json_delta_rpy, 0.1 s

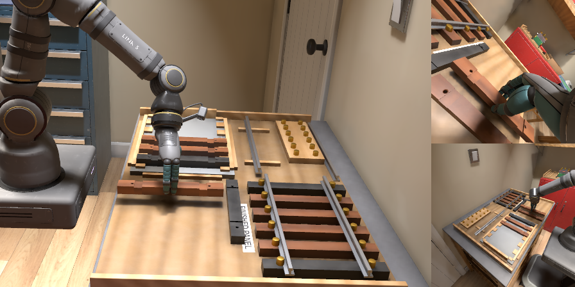R 384 -116 62, 0 1 -100, 1 -100 -1, 21, tips 13 23 106, 18 57 107, 4 57 108. Base. Camera 406 -1036 578, 6 91 -41, 100 -4 6

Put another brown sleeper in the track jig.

{"arm": {"position": {"x": 1.9, "y": 21.7, "z": 4.8}, "rotation": {"roll": 0.8, "pitch": -0.1, "yaw": 0.0}, "grip": 0.08}}
